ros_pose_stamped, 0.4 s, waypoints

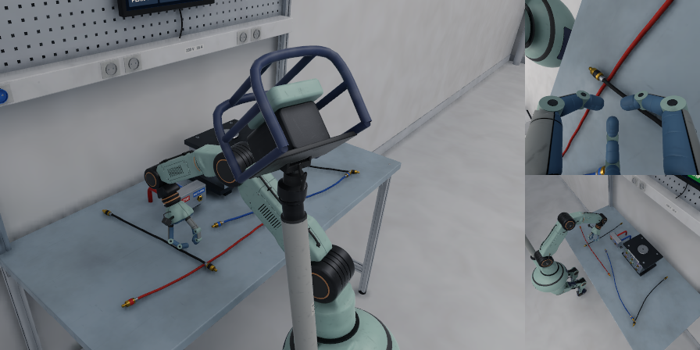R 433 0 56, -57 6 -82, 81 -8 -57, 27, tips 0 -22 133, 18 10 133, -19 11 133. Base. Camera -363 863 1009, 46 -73 -51, -83 -55 4
pose: {position: {x: 0.4325, y: -0.0004, z: 0.0562}, orientation: {x: -0.707, y: -0.640, z: 0.202, w: 0.223}}
gripper: {position: 0.0268}
thumb: {thumb_x: 0.0000, thumb_y: -0.0216, thumb_z: 0.1328}
index: {index_x: 0.0182, index_y: 0.0103, index_z: 0.1327}
middle: {middle_x: -0.0187, middle_y: 0.0109, middle_z: 0.1328}
base: {forward: 0.0000, left: 0.0000, turn_left: 0.000}

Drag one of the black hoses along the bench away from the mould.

pose: {position: {x: 0.4103, y: 0.0049, z: 0.0168}, orientation: {x: -0.705, y: -0.641, z: 0.204, w: 0.225}}
gripper: {position: 0.0321}
thumb: {thumb_x: 0.0000, thumb_y: -0.0236, thumb_z: 0.1328}
index: {index_x: 0.0211, index_y: 0.0122, index_z: 0.1327}
middle: {middle_x: -0.0207, middle_y: 0.0119, middle_z: 0.1328}
